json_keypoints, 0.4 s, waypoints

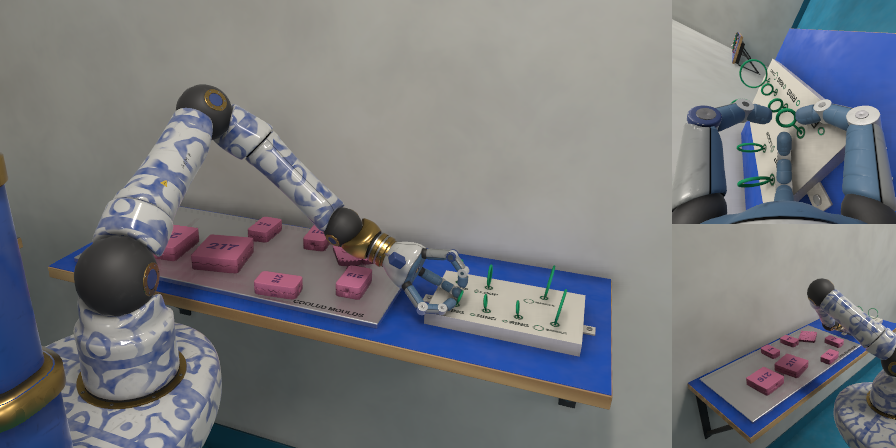R 428 -421 37, -10 -94 -32, 2 32 -95, 29, tips 0 -23 132, 19 12 132, -19 11 132. Base. Camera -530 -577 584, 85 35 -40, 38 -92 0
{"arm": {"points": [439.7, -308.4, 75.7, 427.2, -429.3, 60.4, 428.1, -413.5, 13.8], "thumb": [0.0, -22.9, 132.0], "index": [19.3, 11.6, 132.0], "middle": [-19.2, 11.4, 131.9]}, "base": [0.0, 0.0, 0.000]}

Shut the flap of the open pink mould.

{"arm": {"points": [441.5, -309.3, 82.7, 429.6, -429.7, 61.2, 430.9, -409.4, 12.2], "thumb": [0.0, -24.7, 132.9], "index": [21.3, 12.0, 132.8], "middle": [-21.8, 12.6, 132.8]}, "base": [-0.1, -0.1, 0.000]}
